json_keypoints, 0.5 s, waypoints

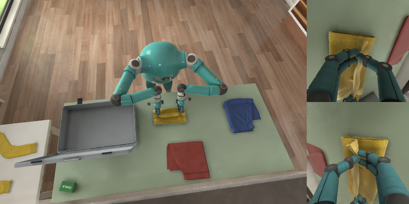R 442 -86 57, 46 -1 -89, -89 -3 -46, 0, tips 0 -6 142, 12 7 145, -12 7 145. L 447 104 56, 47 1 -88, 88 3 47, 0, tips 0 7 142, 12 -6 144, -12 -7 144. Base. Camera 876 -189 1269, -41 6 -91, 13 99 0
{"right": {"points": [386.4, -85.5, 163.0, 450.8, -85.9, 61.2, 433.1, -86.5, 52.0], "thumb": [0.0, -6.3, 142.4], "index": [11.5, 7.3, 144.9], "middle": [-11.5, 7.5, 144.8]}, "left": {"points": [391.4, 102.0, 162.2, 456.3, 103.9, 60.8, 438.7, 103.3, 51.4], "thumb": [0.0, 6.5, 141.5], "index": [11.5, -6.5, 144.2], "middle": [-11.5, -6.5, 144.4]}, "base": [0.0, 0.0, 0.000]}

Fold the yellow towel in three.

{"right": {"points": [372.8, -84.3, 139.9, 441.0, -84.9, 40.7, 423.6, -85.6, 30.7], "thumb": [0.0, 13.5, 131.1], "index": [11.5, -10.6, 136.0], "middle": [-11.5, -10.4, 135.8]}, "left": {"points": [378.8, 102.5, 140.0, 447.4, 104.2, 41.0, 430.1, 103.5, 31.0], "thumb": [0.0, -10.8, 132.0], "index": [11.5, 9.2, 136.1], "middle": [-11.5, 9.3, 136.3]}, "base": [0.0, 0.1, 0.000]}
